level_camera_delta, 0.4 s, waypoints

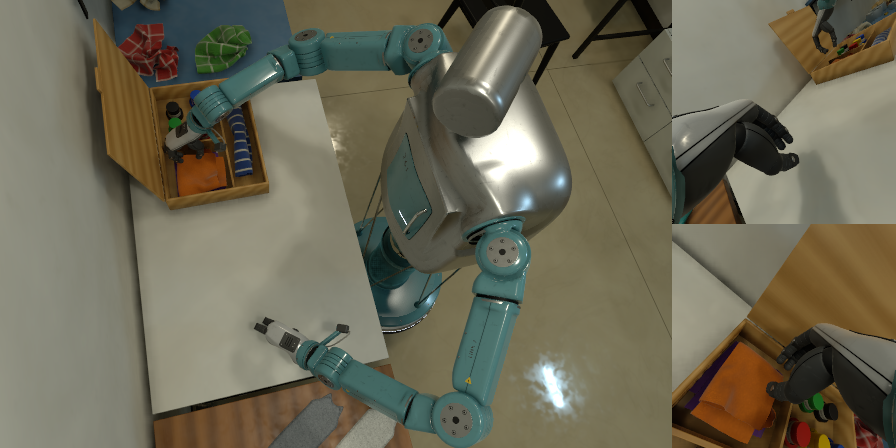R -251 1164 632, 9 100 1, -98 9 -16, 32, tips 15 23 124, 21 70 126, 4 70 125. L -7 1192 187, -25 93 28, 88 34 -34, 17, tips 15 -31 124, 21 -62 125, 4 -62 125. Base. Camera 1275, 11 92 36, 99 -12 0

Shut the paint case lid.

R475344538492494539501t500500500i500500500m500500500 L500500500500500500499t500500500i500499500m500500500 B500500500
